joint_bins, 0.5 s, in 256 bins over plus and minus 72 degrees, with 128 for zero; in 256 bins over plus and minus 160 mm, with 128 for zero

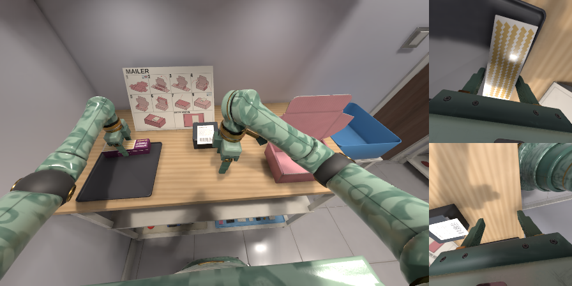R joints 58 20 -53 111 119 -141 38, 412 -52 141, -1 19 -98, -100 2 1, 70. L joints 57 24 -26 52 76 -120 -42, 590 353 32, 0 0 -100, 100 5 0, 65. Torso joints 360. Base. Head -5 49. Camera 136 -6 543, 66 -5 -75, -8 -100 0

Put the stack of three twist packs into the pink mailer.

128 128 128 128 128 128 128 163 129 127 127 124 126 132 125 107 128 128 128 128 128 128
